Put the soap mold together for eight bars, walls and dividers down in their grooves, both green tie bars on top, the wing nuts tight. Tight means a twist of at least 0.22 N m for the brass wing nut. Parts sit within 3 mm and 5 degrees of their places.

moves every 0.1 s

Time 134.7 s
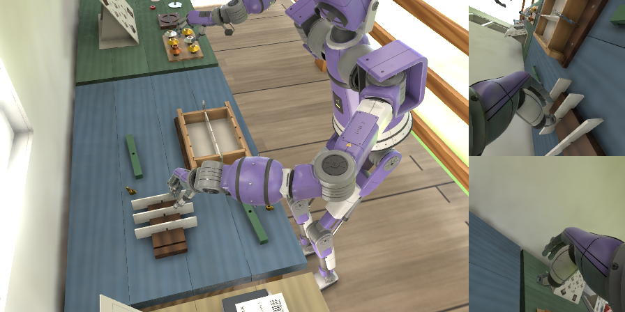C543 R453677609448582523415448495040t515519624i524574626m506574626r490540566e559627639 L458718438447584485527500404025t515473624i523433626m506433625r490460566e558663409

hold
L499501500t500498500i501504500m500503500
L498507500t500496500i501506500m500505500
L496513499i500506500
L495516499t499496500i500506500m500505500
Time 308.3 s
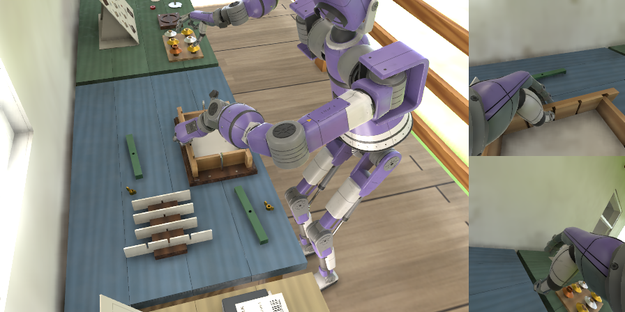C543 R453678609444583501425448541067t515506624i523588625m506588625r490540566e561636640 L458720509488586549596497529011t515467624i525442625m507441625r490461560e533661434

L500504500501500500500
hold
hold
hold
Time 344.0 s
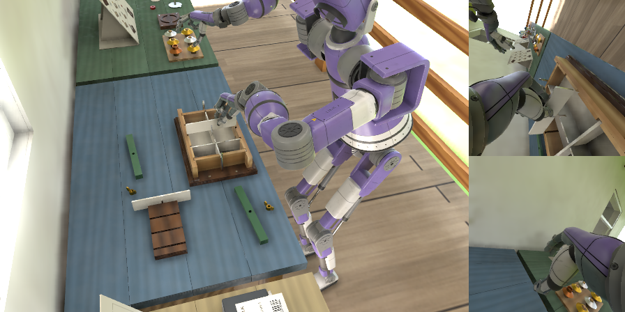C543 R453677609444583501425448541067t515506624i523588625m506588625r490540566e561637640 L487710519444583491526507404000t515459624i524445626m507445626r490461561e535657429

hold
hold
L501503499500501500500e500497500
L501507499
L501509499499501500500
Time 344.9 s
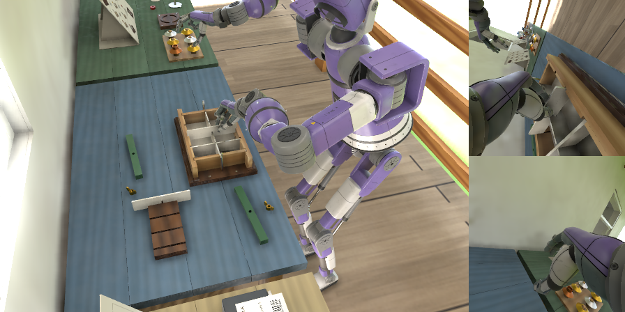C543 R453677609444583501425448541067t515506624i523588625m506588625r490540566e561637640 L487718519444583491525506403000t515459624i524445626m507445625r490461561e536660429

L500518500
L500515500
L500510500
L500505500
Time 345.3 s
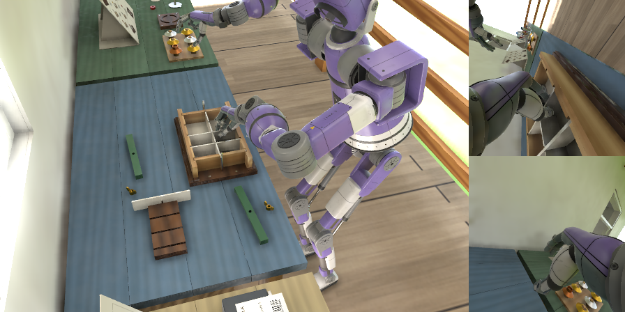C543 R453677609444583501425448541067t515506624i523588625m506588625r490540566e561637640 L487723519444582491524506403000t515459624i524445625m507445625r490461561e537665430

hold
hold
Lt501493498i499503499m500504499
L500500500t501500500i500500501m500501500
Lt500501500i500499500m500499500
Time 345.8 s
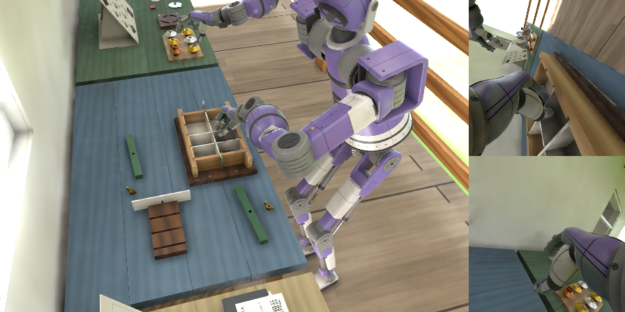C543 R453677609444583501425448541067t515506624i523588625m506588625r490540566e561637640 L487723519444582491524506403001t515461625i524445626m507444626r490461561e537665430

Lt500501500i500498500m500498500
Lt500502499i500498499m500497499
L500499500t500502500i500497500m500497500
L500492500t500509500i500492500m500492500r500500502
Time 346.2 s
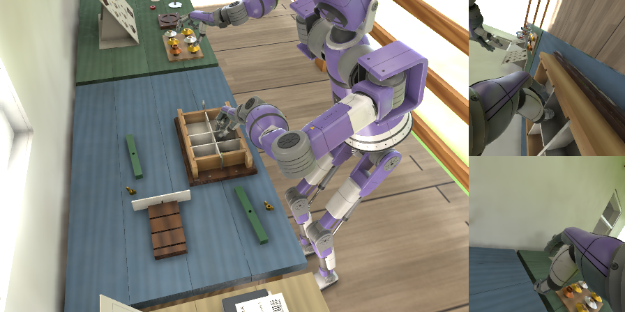C543 R453677609444583501425448541067t515506624i523588625m506588625r490540566e561637640 L487723519444583491524506403006t515463624i524442626m507441626r490461561e537665430

L500485500t500509500i500492500r500499503
L500482500r500499504
L500483500
L500489500
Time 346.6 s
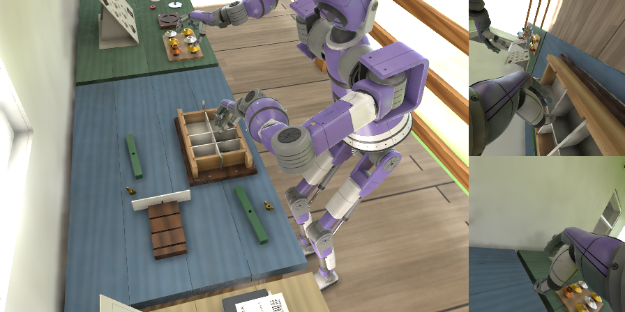C543 R453677609444583501425448541067t515506624i523588625m506588625r490540566e561637640 L487716519444582491524506403021t515471624i524435626m507435626r490460565e536661429

hold
Lr500500501
hold
L499499499t500502500i500498500m499498500
L496492493
L492486484t500502500e504480489
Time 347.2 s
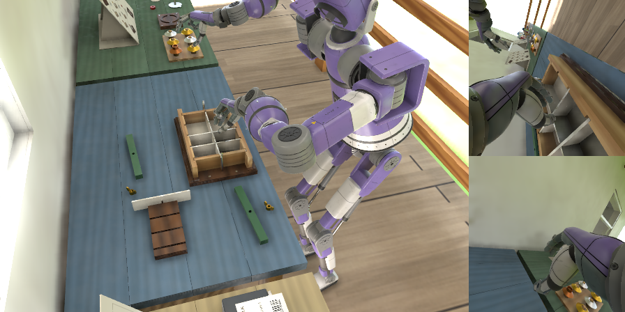C543 R453678610444583501425448541067t515506624i523588625m506588625r490540566e561637640 L486714518444583491525506403024t515473624i524433626m506433626r490460566e536659428

L485485469
L479488457499499499500
L476489451
L476490452498500499500
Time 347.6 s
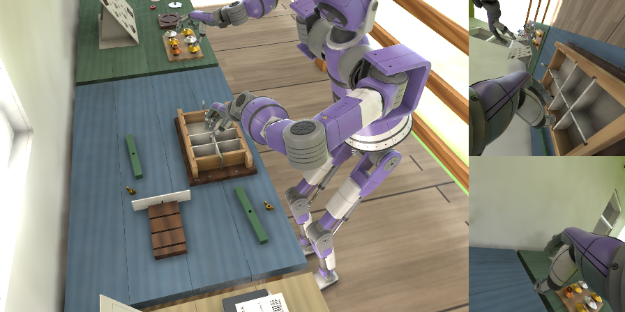C543 R453677609444583501425448541067t515506624i523588625m506588625r490540566e561637640 L479709502445583490525505403026t515474624i524433626m506433626r490460566e542648420

L475493451
L476496453499500499500e509463495
L481499462e504468501
L485500471499499499500e501475504
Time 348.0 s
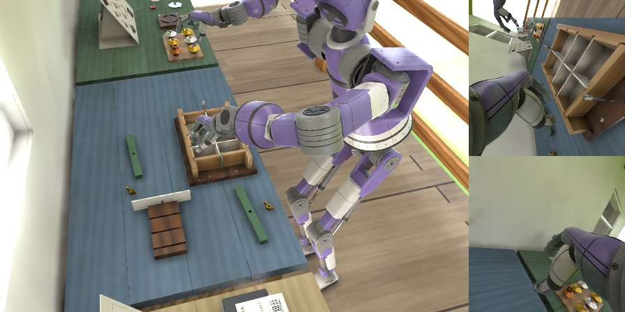C543 R453677609444583501425448541067t515506624i523588625m506588625r490540566e561637640 L470707483446583489525503403026t515474624i524433626m506433626r490460566e546634417

L488503476e498476508
L488501476e498481508
L485503471498500500500e505508493
L483505467e510533482
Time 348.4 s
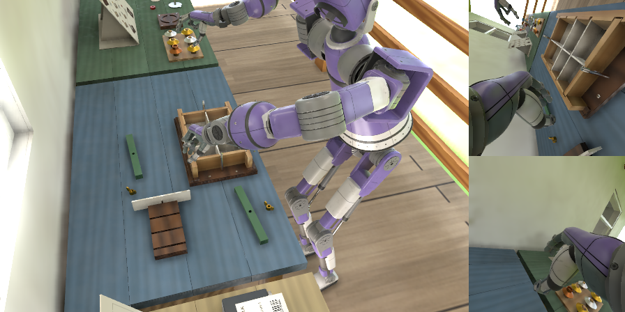C543 R453677610444583501425448541067t515506624i523588625m506588625r490540566e561637640 L464707472446583487526502403026t515474624i524433626m506433626r490460566e546629418

L483510462499500499500
L479508458499500499500
L480512459
L485518469
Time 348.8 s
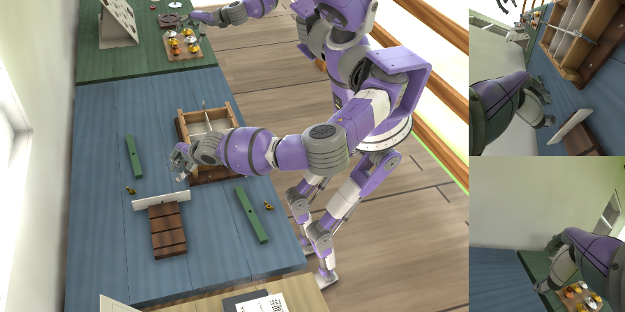C543 R453677609444583501425448541067t515506624i523588625m506588625r490540566e561637640 L458711457448584486526500403026t515474624i524433626m506433626r490460566e550646412

L491520482
L496513493
hold
hold
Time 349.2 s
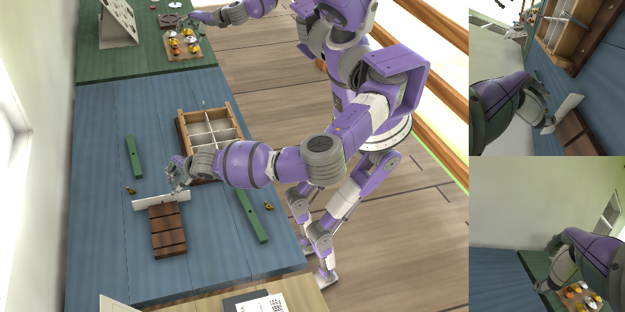C543 R453677609444583501425448541067t515506624i523588625m506588625r490540566e561637640 L454717450447584486526500403026t515474624i524433626m506433626r490460566e550653412

hold
hold
L498507500499499500500t500496500i500505500m500505500
L496514499t500495500i500506500m500506500e495505505
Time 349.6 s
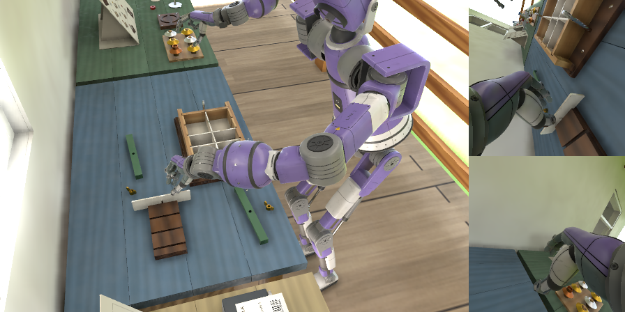C543 R453677609444583501425448541067t515506624i523588625m506588625r490540566e561637640 L454717450447584486526500403026t515474624i524433626m506433626r490460566e550653413

L496518499t500495500i500506500m500506500e495510506
L495517498t500496500i499506500m500506499e496512506
L495516499t500496500i500506500m500506499e496512506
L496515500t500496500i500506500m500506500
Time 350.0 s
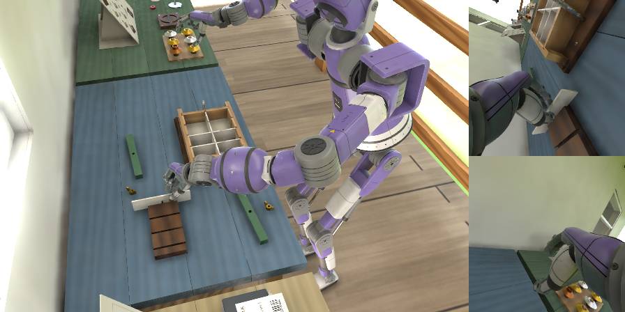C543 R453678609444583501425448541067t515506624i523588625m506588625r490540566e561637640 L452725450448584485527499404010t515467624i524442626m506442625r490460566e548657415

L498509500t500496500i500506500m500505500
Lt500496500i500506499m500505500
Lt500496500m500504500
Lt500498499i499502499m500501499
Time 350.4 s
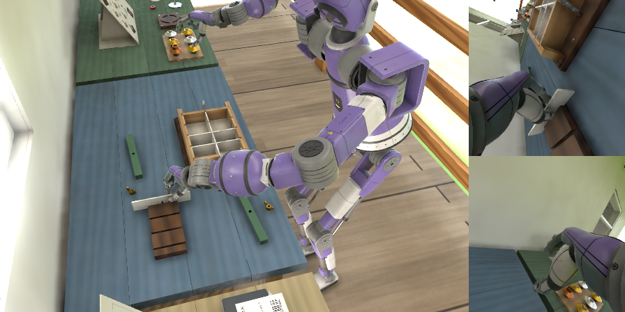C543 R453677609444583501425448541067t515506624i523588625m506588625r490540566e561637640 L452727450448584485527499404002t515464625i524447626m506447626r490460566e547659416

Lt501493497i498504498m500502498r500499499
L500499499t501488496i498506498m500504497r500500497
Lt502487496i498507498
Lm500505497r500500497
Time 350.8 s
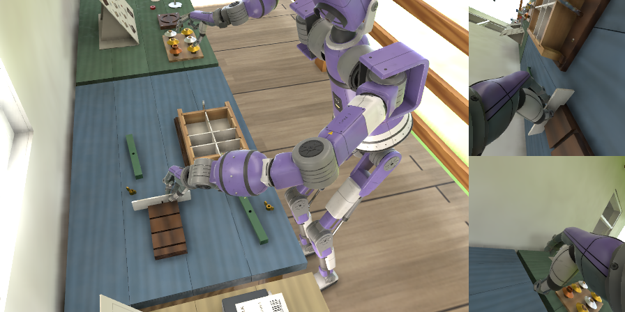C543 R453677609444583501425448541067t515506624i523588625m506588625r490540566e561637640 L452727450448584485527499404000t515462624i524447626m506447625r490460564e547659416

L500495500t501489496r500500497
L500489500
L500483500i499507497m499505498r500500497
L500481500
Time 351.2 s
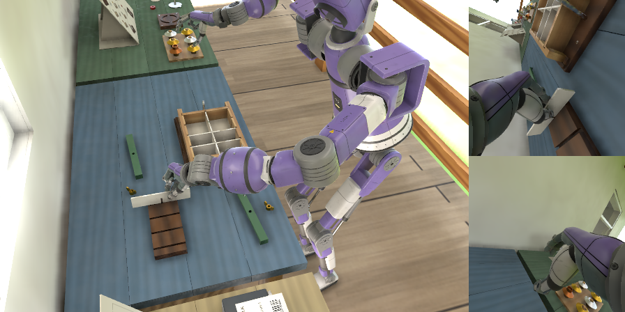C543 R453677609444583501425448541067t515506624i523588625m506588625r490540566e561637640 L452723450447584485527499404000t515462624i523448626m506447625r490460560e548656415

L500487500r500499497
hold
hold
Lm500506497r500499498
L500499500r500501502
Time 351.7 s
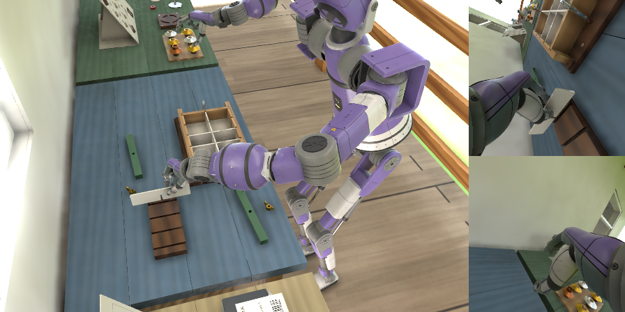C543 R453677609444583501425448541067t515506624i523588625m506588625r490540566e561637640 L452720450448584485527499404000t515462624i524448625m506447625r490459557e548655415

Lr500501502
hold
Lr500501502
hold
hold
Lr500501501
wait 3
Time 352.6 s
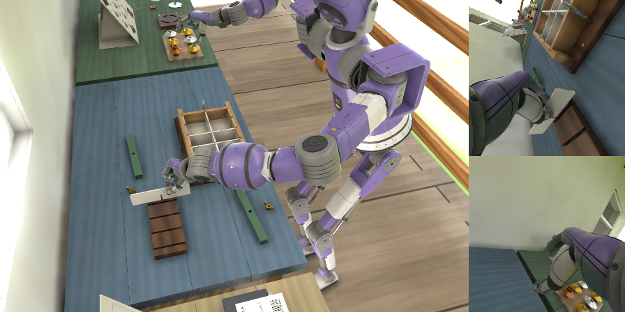C543 R453677609444583501425448541067t515506624i523588625m506588625r490540566e561637640 L452720450448584485527499404000t515462624i524448625m507447625r490461561e548654414

L500488501
L501475504e501481497
L506466514501500500500e502471496
L511466527
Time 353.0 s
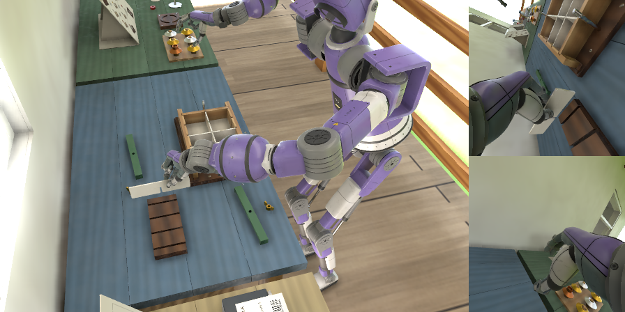C543 R453677609444583501425448541067t515506624i523588625m506588625r490540566e561637640 L452711452447584485527500404000t515462624i524448625m507447625r490461561e548647413

L515475538501500500500
L517484546502500501500
L518491547e489461517
L519492547502500501500e487457523
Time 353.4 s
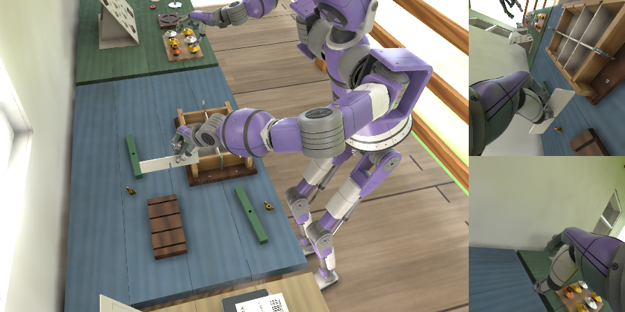C543 R453677609444583501425448541067t515506624i523588625m506588625r490540566e561637640 L459703470446583487527502404000t515462624i524448625m507447625r490461561e546633417

L518493543e490471519
L518497541e494501506
L516497540502499500500e494520500
L517498543
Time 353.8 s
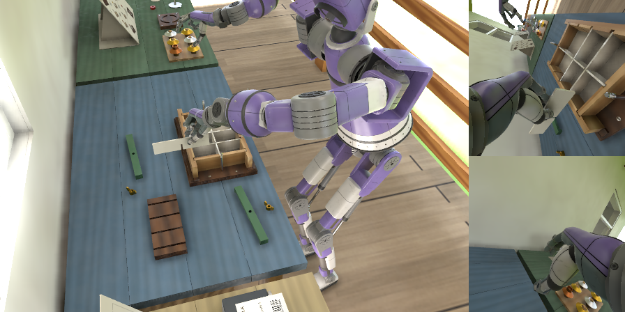C543 R453677610444583501425448541067t515506624i523588625m506588625r490540566e561637640 L466701488446583488527503404000t515462624i524448625m507447625r490461561e543629421

L518500549502500501500
L519503550502500501500
L519506549502500501500
L519508548502500502500
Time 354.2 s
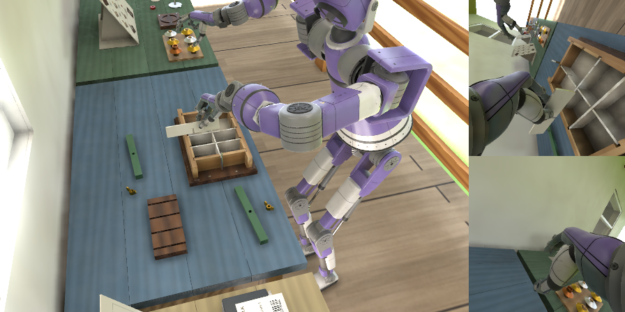C543 R453677610444583501425448541067t515506624i523588625m506588625r490540566e561637640 L473702509445583490527506404000t515462624i524448625m507447625r490461561e537641426

L519508548
L520508550502500501500e482522531
L518510546e484520533
L513514533501499501500e490522525
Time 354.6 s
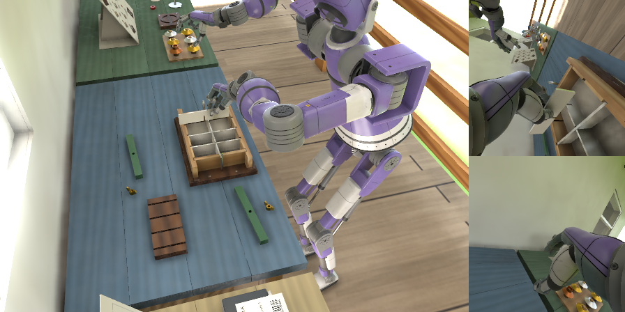C543 R453677610444583501425448541067t515506624i523588625m506588625r490540566e561637640 L481706529444582491527509404000t515462624i524448625m507447625r490461561e529651438

L508515520e495519517
L504511508e498511508
hold
hold
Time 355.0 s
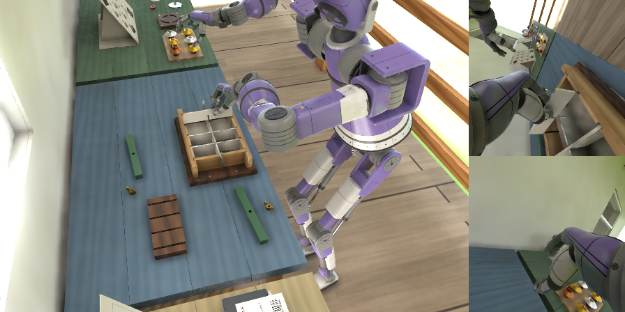C543 R453678609444583501425448541067t515506624i523588625m506588625r490540566e561637640 L483710534444582491528509405000t515462624i524448625m507447625r490461561e528656443

L500499500
L500501500
L500504500
L500507500500501501500
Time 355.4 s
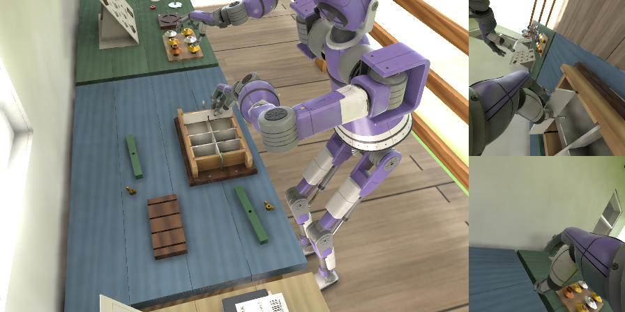C543 R453677609444583501425448541067t515506624i523588625m506588625r490540566e561637640 L483711534444582491528509404000t515462624i524448625m507447625r490461561e528656443

L500509500
L500511499
L500515499
L500517500
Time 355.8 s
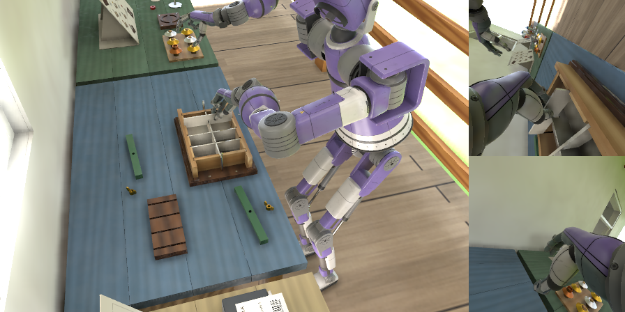C543 R453677609444583501425448541067t515506624i523588625m506588625r490540566e561637640 L483715534443582492527509404000t515462624i524448625m507447625r490461561e529660443

L500518500
L500517500
L500513500
L501509500
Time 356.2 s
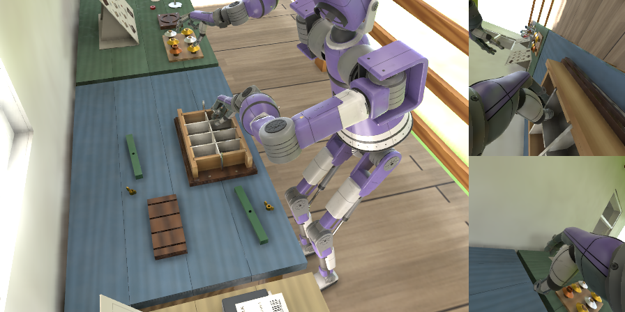C543 R453677609444583501425448541067t515506624i523588625m506588625r490540566e561637640 L483722534443582492527509404000t515462624i524448625m507447625r490461561e530666443

L500505500
L500502500
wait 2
Lt501493497i499504498m500504498r500501501
L500500500t500498500i500501500m500501500r500501500
Lt500501500i500499500m500499500r500499500
Lt500501500i500498500m500498500r500499499
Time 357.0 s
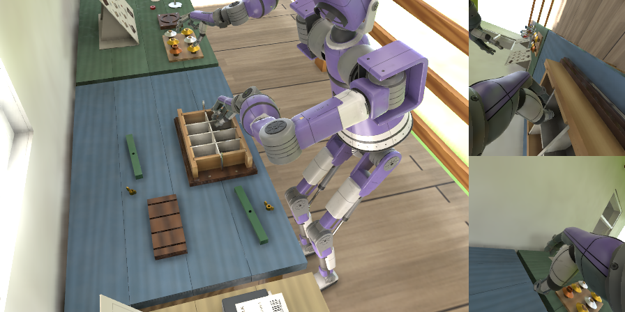C543 R453677609444583501425448541067t515506624i523588625m506588625r490540566e561637640 L483723534443581492527509404002t514464624i524447625m507446625r490462561e530667443

Lt500502500i500498500m500498500
L500499500t500502500i500497500m500497500
L500492500t500507500i500491500m500492500r500500502e497490500
L500485500t501508500i500489500m500490500r500499503
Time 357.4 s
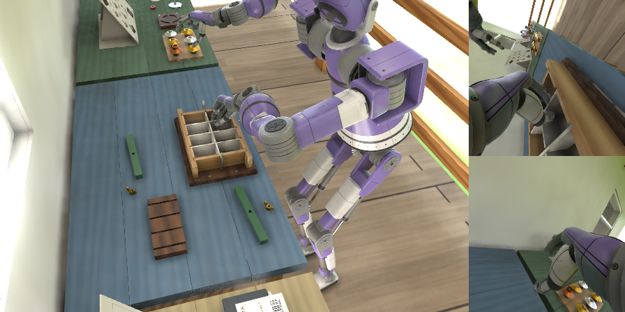C543 R453678609444583501425448541067t515506624i523588625m506588625r490540566e561637640 L483722534443581492527509404008t514466624i524444625m507442625r490461561e529665443

L500482500t501505500r500499504
L500484500
L499489500r500499502
L500496500
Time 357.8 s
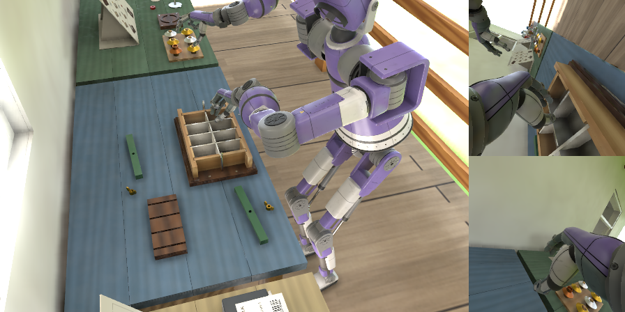C543 R453677609444583501425448541067t515506624i523588625m506588625r490540566e561637640 L483716534443582492527509404022t515472624i524435625m507434625r490460565e528660443

L500499500
hold
Rt500504500i500497500m500497500 L500498500i499500500
Rt500509500i500492500m500492500 L500487500
R500500498t500502500i500499500m500499500 L500474500
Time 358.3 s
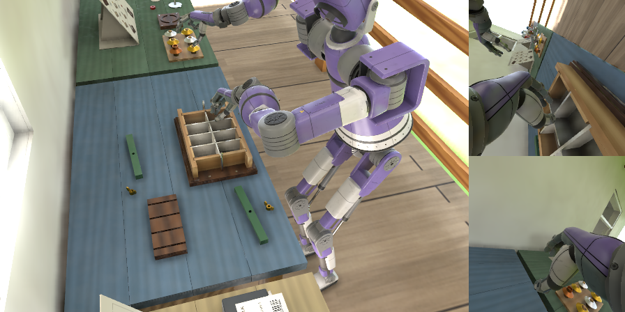C543 R453677609444583501425448541064t515507624i523586625m506586625r490540566e561637640 L483715534443582492527509404022t515472624i524435625m507434625r490460566e528659443

R497500487500498499500t500510500i500496500m500496500r500501499 L499459499
R495501474500497498500t500501500r500501501 L499449499e498460497
R492502460500496496500t500504500i500495500m500495500 L499446497501499499500e500456496
R490503449500495496500t500502500i500495500m500495500r500500501 L499445494501498499500
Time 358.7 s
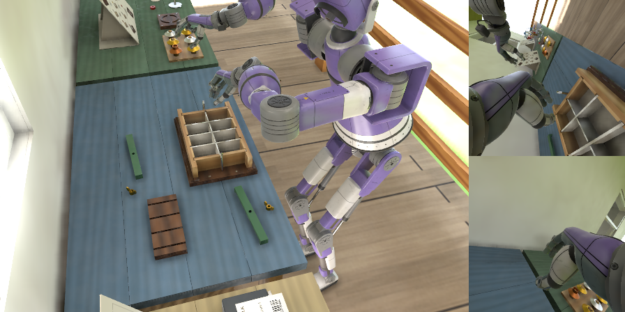C543 R452678602445584499423450539052t515514624i523581625m506581625r490540566e554638640 L483697534442581492527509404022t515472624i523435625m507434625r490460566e528644441

R490504445500494495500t500506500i500497500m500497500 L498447488501496499500
R492503444501494495500t501519497i500491499m500492498r500500497 L496450480501494500500
R493503444501494495500t500501500i500499500m500499500r500500499 L493465467502491500500
R494504444500494496500r500500501 L491479455504488499500e520490470
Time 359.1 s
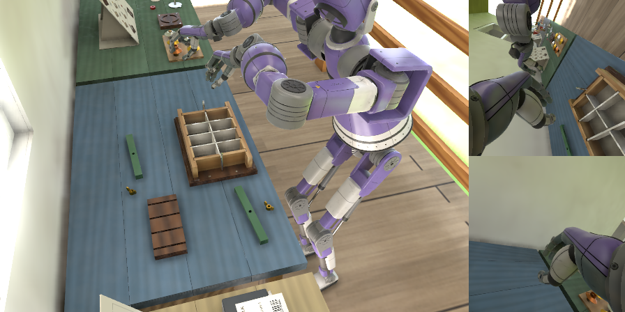C543 R449679576452588495416456531032t516527623i523573625m506574624r490540564e533644635 L481674525444582489536512407022t515472624i523435625m507434625r490460566e532631434

R496505445500494496500r500500502 L491489449504486499500e523496466
R498505443501493495500r500500501 L492491446504485499500e526499464
R500506445501493495500 L494495447504485500500e526504467
R501506445501493495500t500499500 L496495446504485500500e528504469
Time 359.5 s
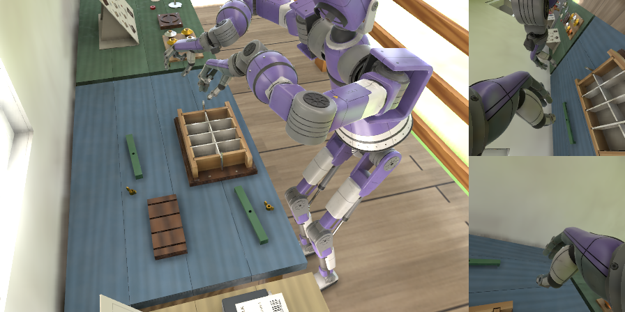C543 R448682553459591492410462522044t515518624i523576625m506576625r490540566e514650624 L479670503448583483554517418022t515472624i523435625m507434625r490460566e543631420

R504507445501494495500e461508463 L498495446504484500500e529503469
R506508444501494495500e463507459 L500495445505484500500e531504471
R508508445501493495500e467507458 L502495445504484501500e533505474
R510509445501493495500e471508457 L504496445504484501500e535505476
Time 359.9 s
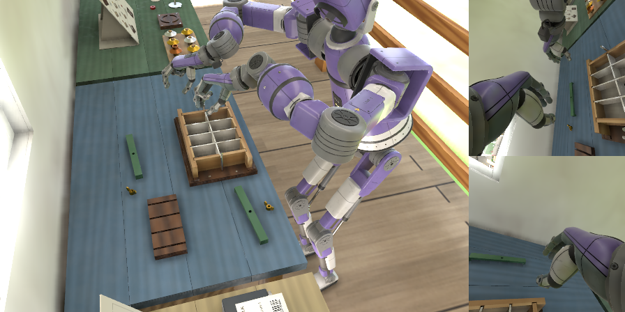C543 R451685530467594490406468513044t515517624i523577625m506576625r490540566e499653607 L479668480452584477571523433022t515472624i523435625m507434625r490460566e556633409

R512510446501493495500e474507454 L506497445504483501500
R514510447502493495500 L508497446504483501500
R517511449502493495500 L511498447504484502500
R519511448502493495500 L513498446504484502500
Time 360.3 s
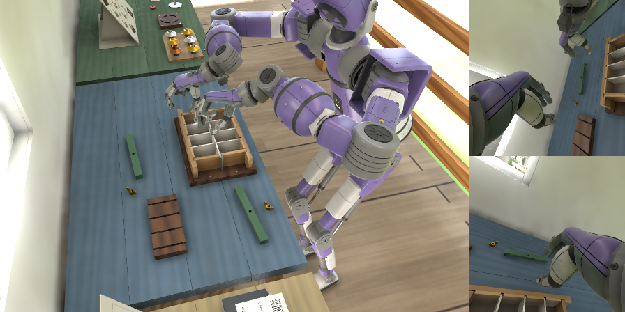C543 R458689507475596490403475503044t515517624i523577625m506576625r490540566e489657587 L483667457456585471584528454022t515472624i523435625m507434625r490460566e572636400

R521512449502493495500e489507453 L516499447504483502500e541506487
R523513451502493495500e492505454 L517500448504483503500e541504489
R525513452502493496500e495506455 L519500449504484503500
R527514454502493496500e498508455 L522501451503484502500
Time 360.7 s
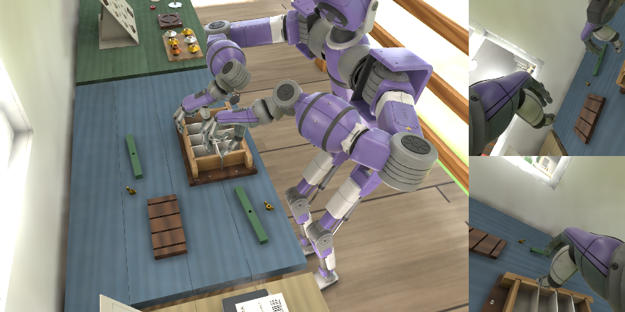C543 R466694489482598491402481493044t515517624i523577625m506576625r490540566e486659567 L489667437459585467591533474022t515472624i523435625m507434625r490460566e590639396

R529513454502493496500e501507455 L524501451503484503500
R530514456502494495500e504507456 L525502453503484503500
R532515457502494495500e507508456 L528502453503484503500
R534516458502493496500e510508457 L529503453502484504500
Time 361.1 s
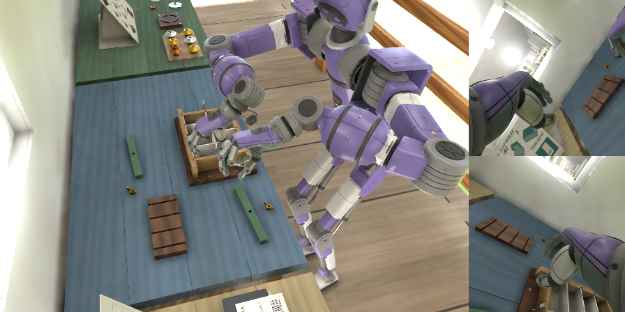C543 R481701468490599493402489482044t515517624i523577625m506576625r490540566e488662548 L502667414464585462592538500022t515472624i523435625m507434625r490460566e607642395

R535516460502493496500e512508459 L531504455502484504500
R537516461502493496500e515508459 L532504457502484504500
R538516463503494496500e518508460 L533504458502485503500
R538515464502494497500e519503461 L534504459502486503500
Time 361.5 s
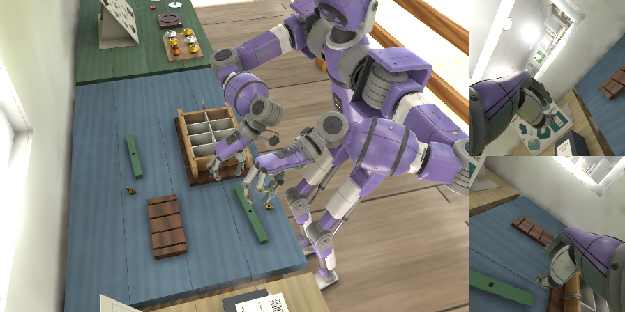C543 R497708452496600497404495473044t515517624i523577625m506576625r490540566e494666531 L516669396469585457587543521022t515472624i523435625m507434625r490460566e624645399

R538519466502494497500e520503464 L537505459501485504500
R535523470502495497500e521506468 L539506460501485504500
R524526480502496498500 L539505462501486504500
R511525490500498499500 L539506463501486504500
